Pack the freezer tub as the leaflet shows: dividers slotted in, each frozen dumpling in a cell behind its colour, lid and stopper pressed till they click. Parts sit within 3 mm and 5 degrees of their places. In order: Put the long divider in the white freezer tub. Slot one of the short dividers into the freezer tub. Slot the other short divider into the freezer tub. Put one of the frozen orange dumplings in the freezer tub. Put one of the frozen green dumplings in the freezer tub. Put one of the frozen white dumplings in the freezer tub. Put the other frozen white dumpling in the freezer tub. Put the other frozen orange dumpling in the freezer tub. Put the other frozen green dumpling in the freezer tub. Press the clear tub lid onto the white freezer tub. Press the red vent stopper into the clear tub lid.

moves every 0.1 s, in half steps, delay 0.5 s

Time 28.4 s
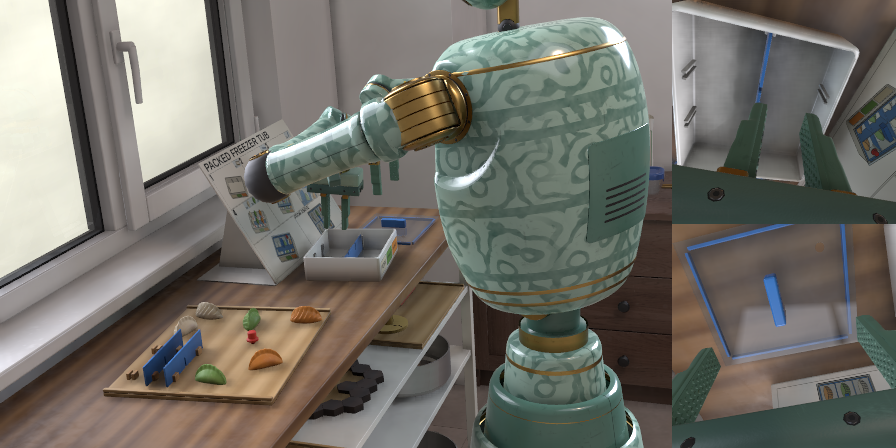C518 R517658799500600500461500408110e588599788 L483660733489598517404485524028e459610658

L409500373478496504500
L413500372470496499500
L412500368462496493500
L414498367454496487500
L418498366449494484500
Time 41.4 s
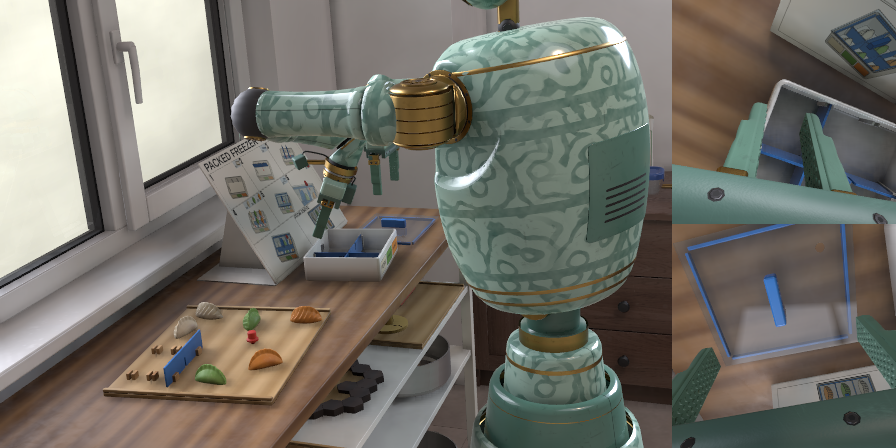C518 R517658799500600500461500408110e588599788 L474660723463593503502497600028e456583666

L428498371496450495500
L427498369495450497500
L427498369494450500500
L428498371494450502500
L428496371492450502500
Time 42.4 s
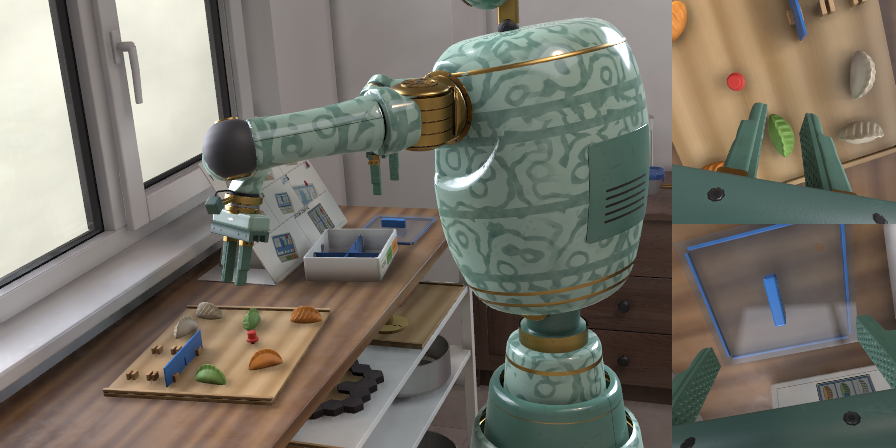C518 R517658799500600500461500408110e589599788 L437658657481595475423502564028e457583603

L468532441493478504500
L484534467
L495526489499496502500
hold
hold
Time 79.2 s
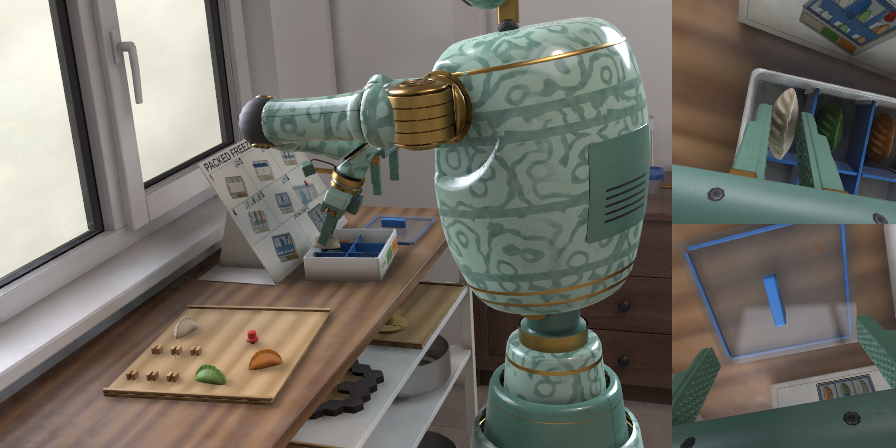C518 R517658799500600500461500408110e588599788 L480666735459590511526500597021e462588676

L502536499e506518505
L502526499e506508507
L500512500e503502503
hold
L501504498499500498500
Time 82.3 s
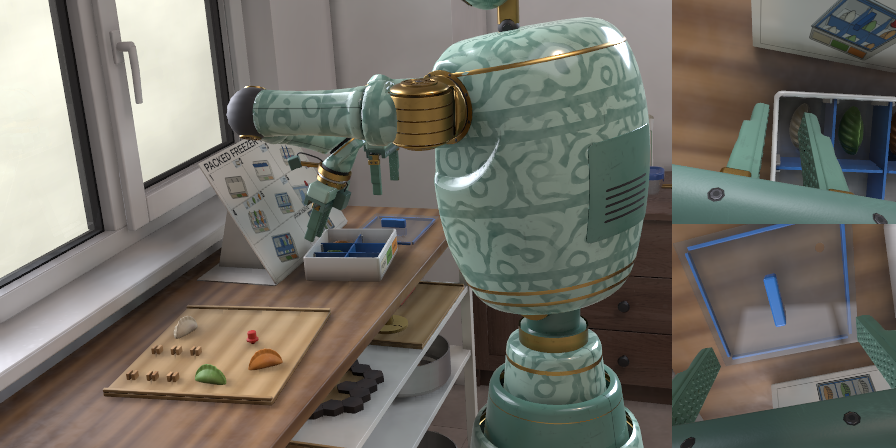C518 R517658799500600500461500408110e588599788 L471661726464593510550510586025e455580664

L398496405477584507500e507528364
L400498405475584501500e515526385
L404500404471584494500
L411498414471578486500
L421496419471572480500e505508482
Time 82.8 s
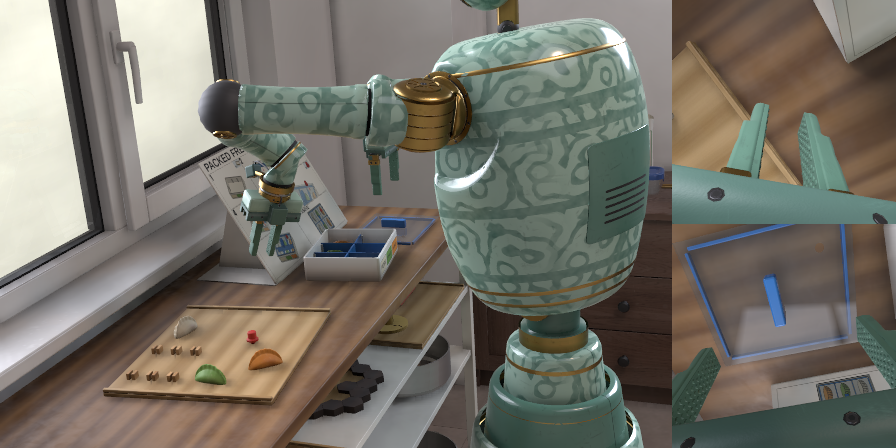C518 R517658799500600500461500408110e589599788 L444660702470594514593526525025e450574631

L438506433477560478500e497518505
L455524449483546478500
L472532469490530486500
L487532485494516493500
L496522495
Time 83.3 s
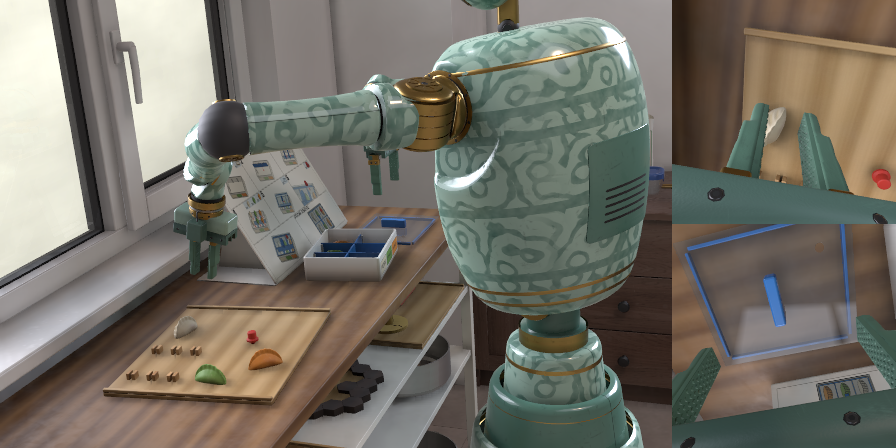C518 R517658799500600500461500408110e589599788 L420660678487599507587514452025e454577613

L499510498
hold
hold
L502504501501494502517
L502510501501488502500
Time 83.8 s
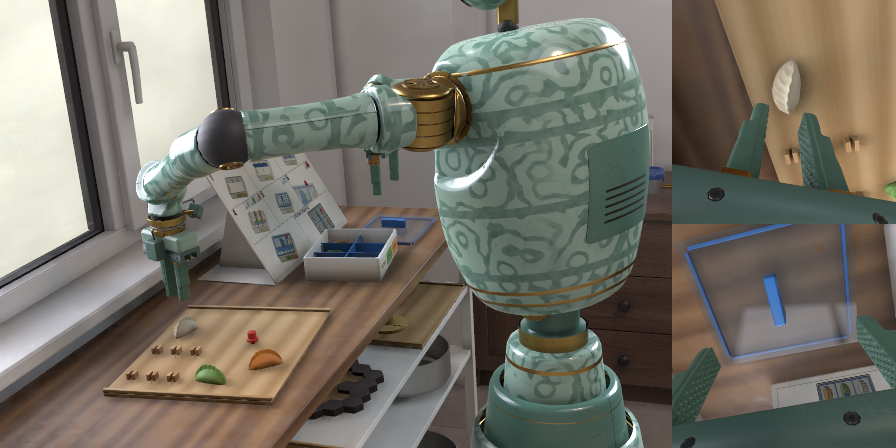C518 R517658799500600500461500408110e589599788 L413667670501600500573499432025e452581618

L504524499500484500500
L504536499500482500500
L504544499500486500500
L502544499500492500500
L500536500
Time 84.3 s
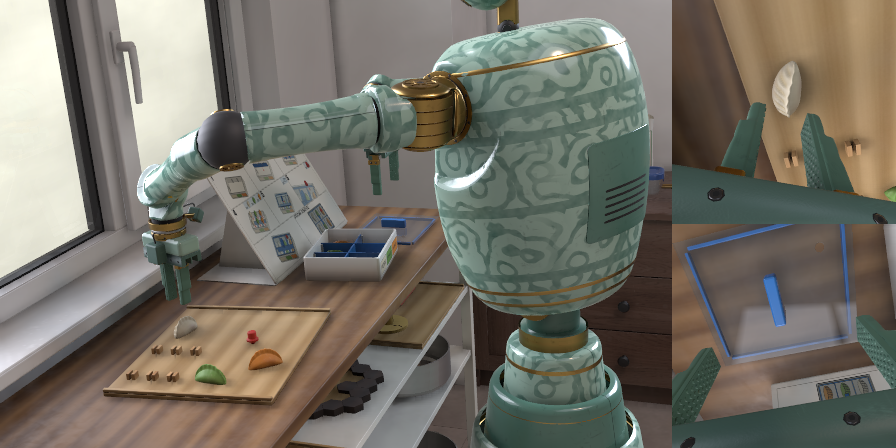C518 R517658799500600500461500408110e589599788 L413669670500600500576500435042e452582618

L500524500
L502512499
hold
hold
hold
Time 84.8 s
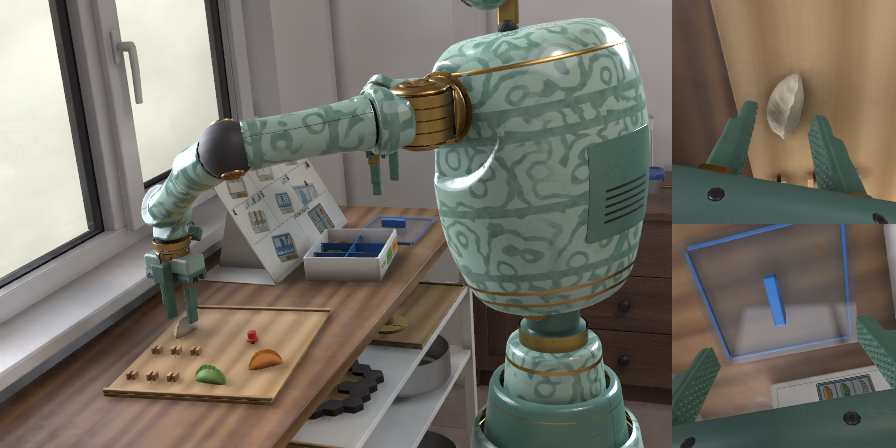C518 R517658799500600500461500408110e589599788 L414679670500600499582500443042e451586621

L500500500500500500476
hold
hold
hold
L502494499
L502482499
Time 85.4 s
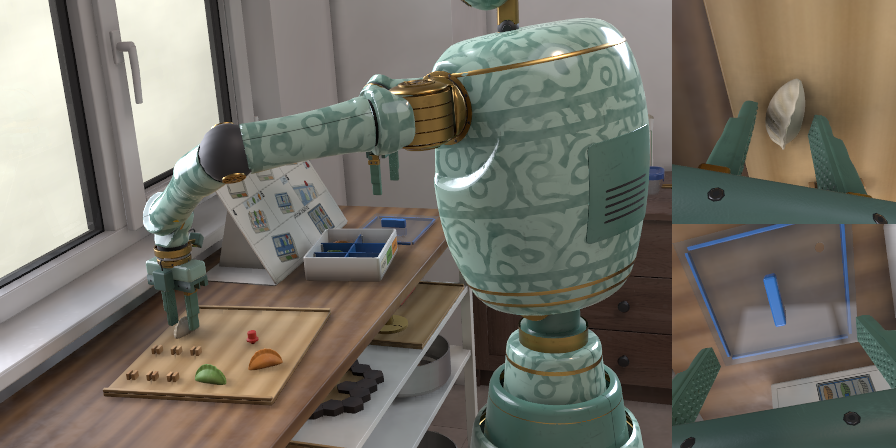C518 R517658799500600500461500408110e589599788 L414681670500600500582500443037e451587622

L502458499501500502500
L504432501501498502500
L516422512504488505500
L536430529510476512500
L561450549516460520500
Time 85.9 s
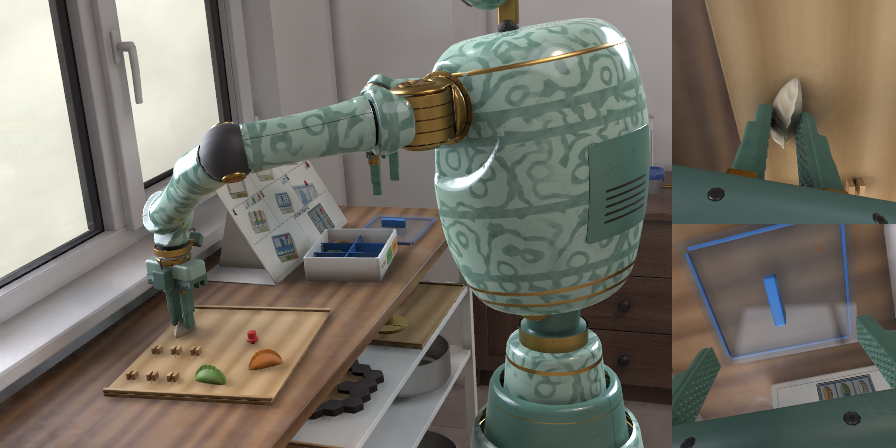C518 R517658799500600500461500408110e589599788 L414680670500600499582500443020e451586621

L584474564524444524500
L603490578531432520500
L611496584537428512500e493506525
L618498586538426501500
L620496585536428489500
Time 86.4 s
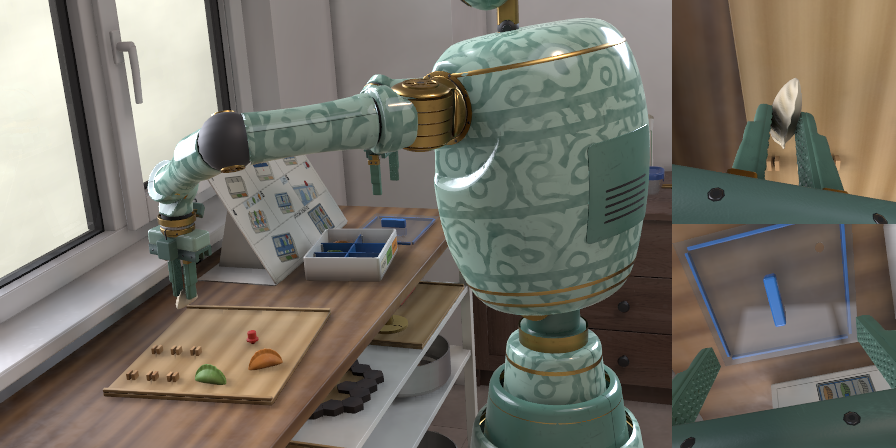C518 R517658799500600500461500408110e588599788 L419664674492600504588509454020e454580612

L623498584531428478500
L623500582522430470500
L622500580513428467500e495526616
L626500579504428465500e506528630
L623500576493428464500e520532634
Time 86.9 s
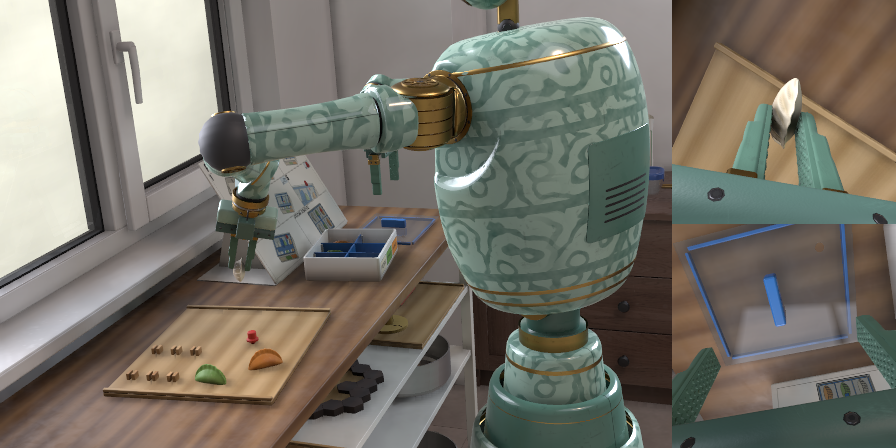C518 R517658799500600500461500408110e588599788 L447661696473594521595524519020e452583620

L616500567486432467500e532534628
L598504554481442472500e536530606
L577516540481454479500
L550524527487470485500
L525528513494486493500
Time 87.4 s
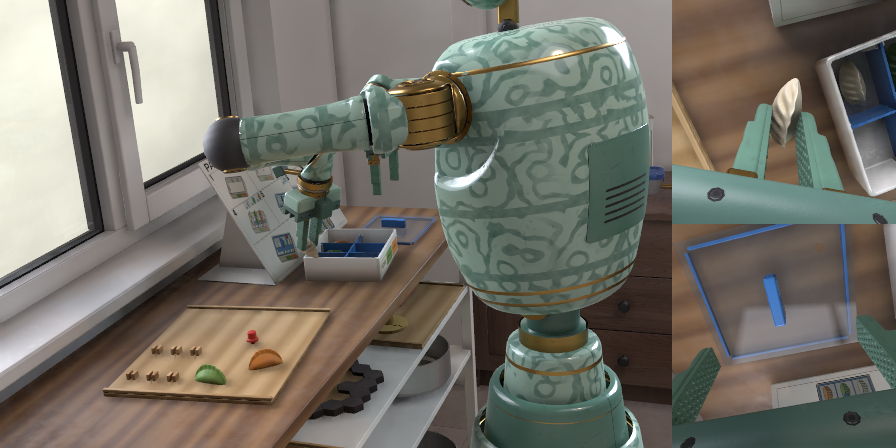C518 R517658799500600500461500408110e588599788 L480661717484597518565496576020e452591651

L507522504
L502510499500498500500
hold
hold
L500510500502502499500
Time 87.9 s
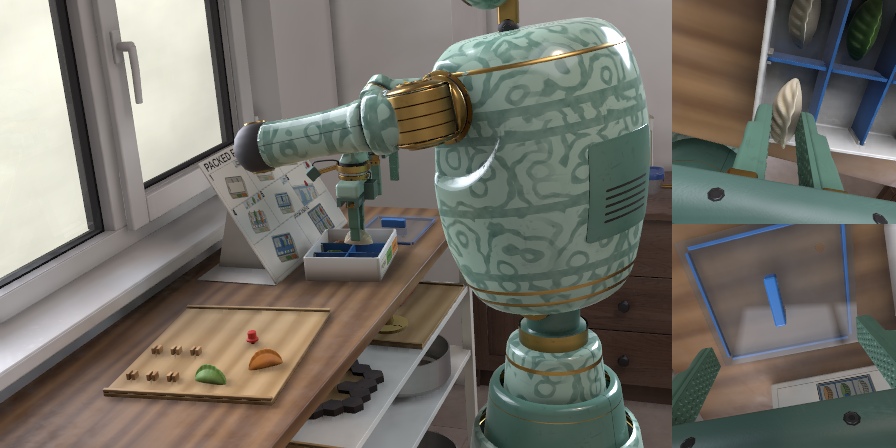C518 R517658799500600500461500408110e588599788 L500665729499600500527500596020e460599670

L500520500502504499500
L500532500500504500500
L500538500500504500500
L500544500
L499542498
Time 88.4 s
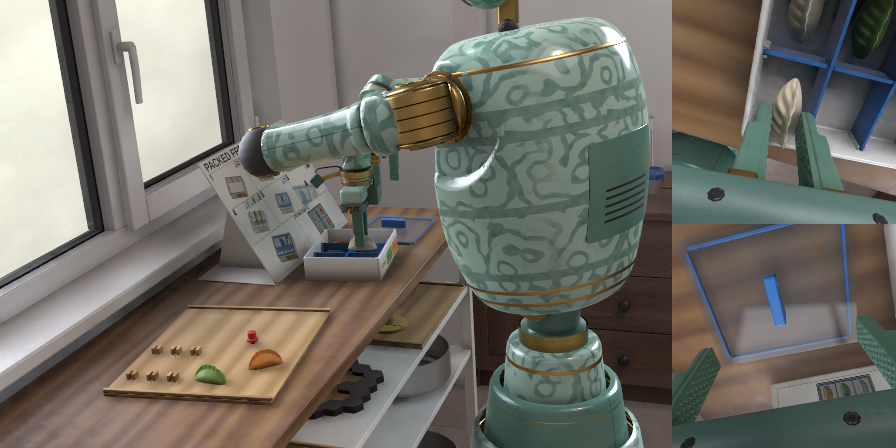C518 R517658799500600500461500408110e589599788 L500667729500600500525500597020e461600670

L500534500
L500524500
L502514499
hold
hold
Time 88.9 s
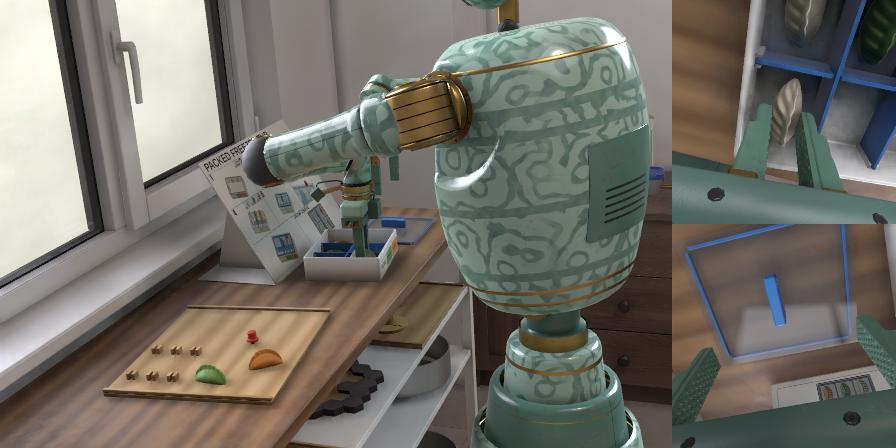C518 R517658799500600500461500408110e589599788 L500677729500600500528500596020e462606670

hold
L500500500
hold
hold
hold
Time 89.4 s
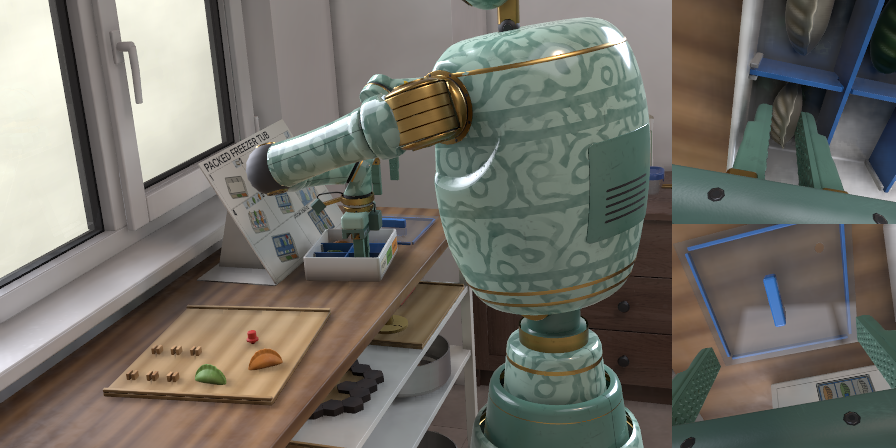C518 R517658799500600500461500408110e588599788 L500681729500600500528500596020e463607670

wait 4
L500500500500500500506
hold
hold
L501498498
L501494498
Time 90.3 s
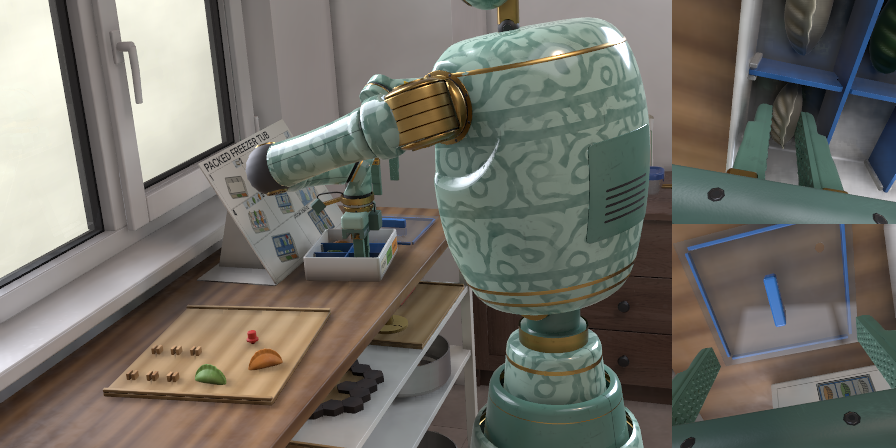C518 R517658799500600500461500408110e589599788 L500681730500600500528500596020e463607670

L502486499
L500474500
L499448496
L495426489500502500500
L479422473502508501500
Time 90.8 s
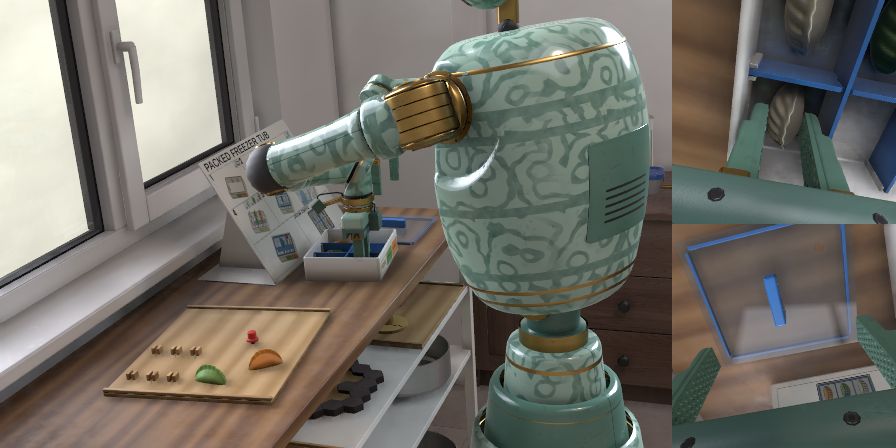C518 R517658799500600500461500408110e589599788 L500681729500600500528500596026e463607670

L460436451506516505500
L437460423508522506500
L418482401509528508500
L408496390509532510500
L408500390510532512500
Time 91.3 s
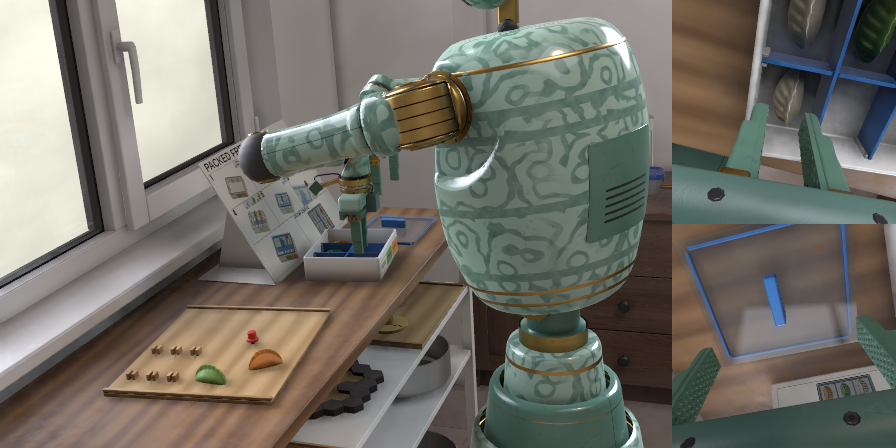C518 R517658799500600500461500408110e588599788 L498667727499600501530499595026e459599667

L408500388510532514500
L408498388508532514500
L410498389507532515500
L408498390507534515500
L408498388505538517500
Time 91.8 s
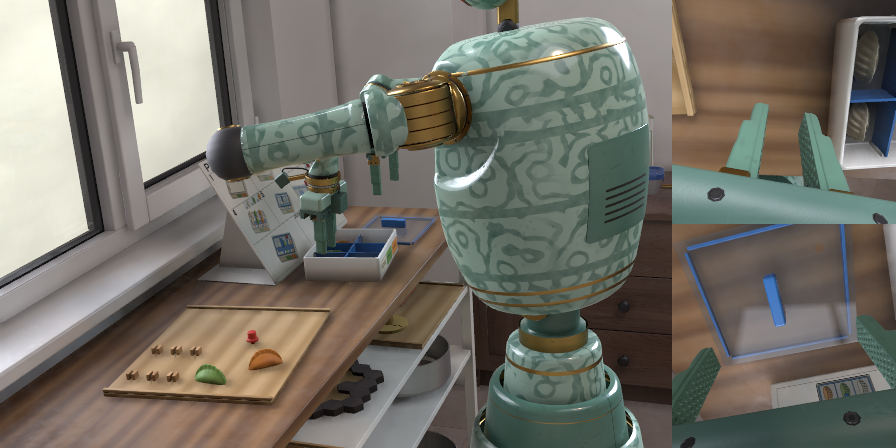C518 R517658799500600500461500408110e589599788 L478662703493599511553494584026e451591633

L412498387502546520500
L418496389494560527500
L430496400485574534500e559488432
L455496426475584535500
L483496449466590533500
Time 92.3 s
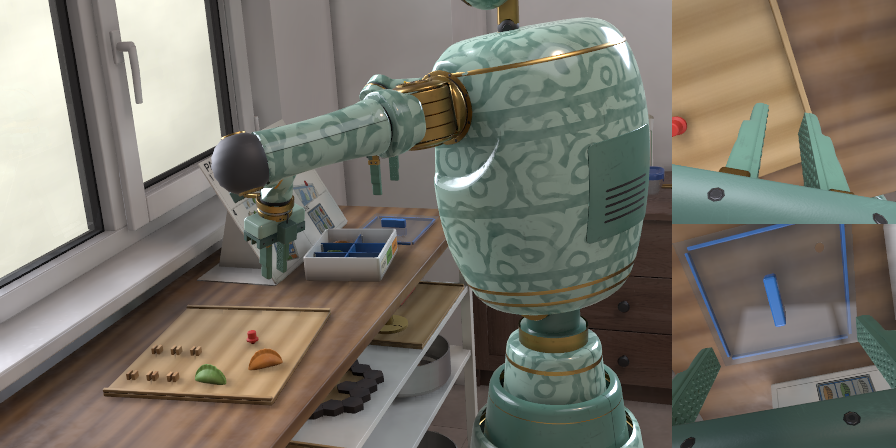C518 R517658799500600500461500408110e589599788 L453661674486597522578497563026e463585593

L506498458462590526500
L523498460461592516500
L535498450459592504500e518486484
L542500444463590494500e522486483
L547500436468588485500e526478482
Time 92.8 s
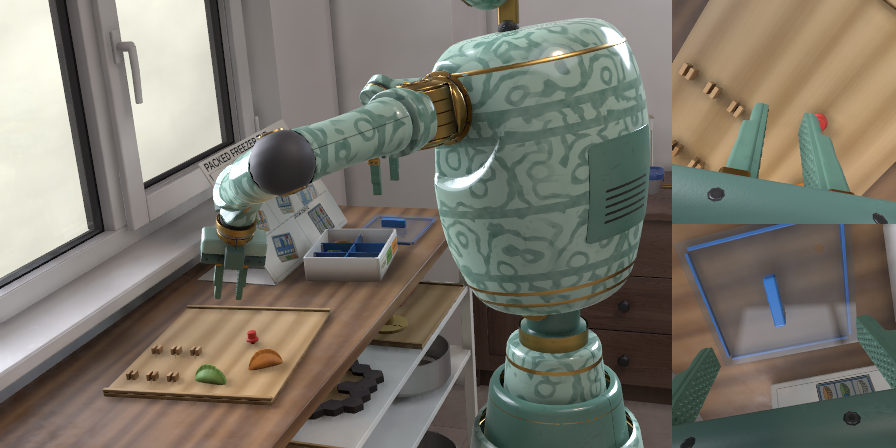C518 R517658799500600500461500408110e589599788 L439661651475595520597526498026e477581577

L551502434474584476500e525476484
L544516445482566476500e514484492
L534530461488546483500
L520534477493526490500
L508530491
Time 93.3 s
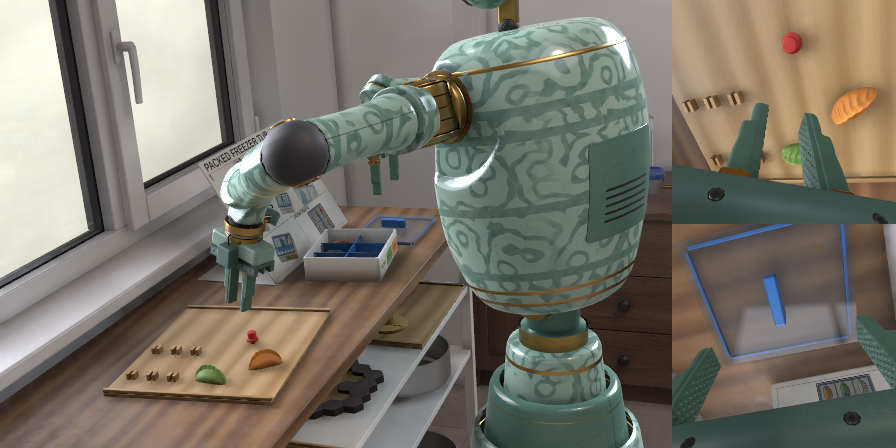C518 R517658799500600500461500408110e588599788 L448661637485599507560514421026e482577572

L501516498499502498500
hold
L502500499
hold
hold
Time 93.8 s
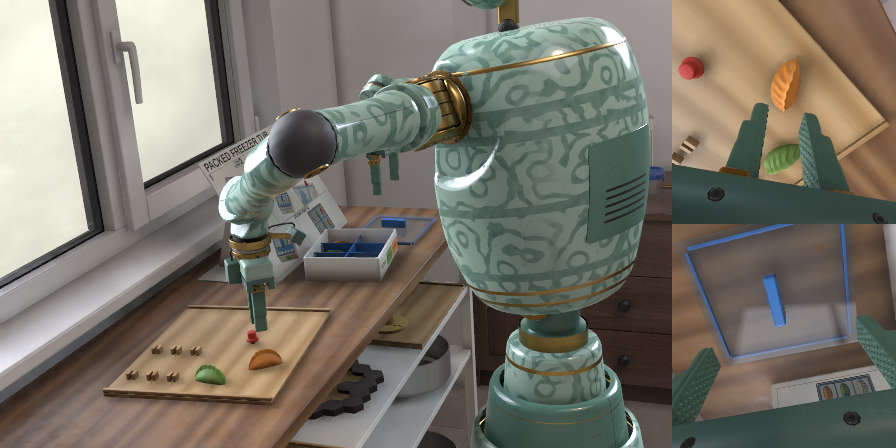C518 R517658799500600500461500408110e589599788 L455667628499600500527500404026e483575572

L500500500500500500516
L501512502
L502526501500498500500
L502542501
L502550501
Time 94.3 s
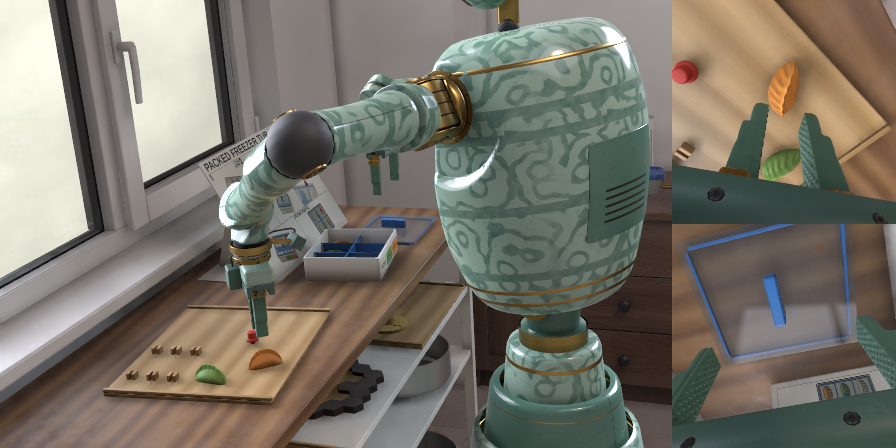C518 R517658799500600500461500408110e589599788 L455668628500600500527500404026e483575572

L501546502
L500534500
L502518499
hold
hold
